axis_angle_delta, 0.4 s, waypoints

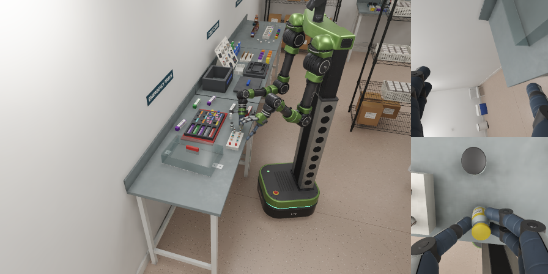R 464 -6 38, 0 0 -100, -18 -98 0, 15, tips 0 -17 145, 12 15 146, -12 15 147. L 529 431 317, 86 40 -33, -31 -11 -94, 126, tips 0 75 145, 12 -74 147, -12 -74 147. Base. Camera 853 1838 1364, -5 -79 -61, -100 7 -2

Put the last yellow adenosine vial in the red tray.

right position: 1.3 -0.4 5.5; rotation: -0.01 0.01 1.00 2.0; gripper: 0.0; thumb: 0.0 0.7 -0.2; index: 0.0 -0.7 -0.2; middle: 0.0 -0.7 -0.2
left position: 0.0 0.0 0.0
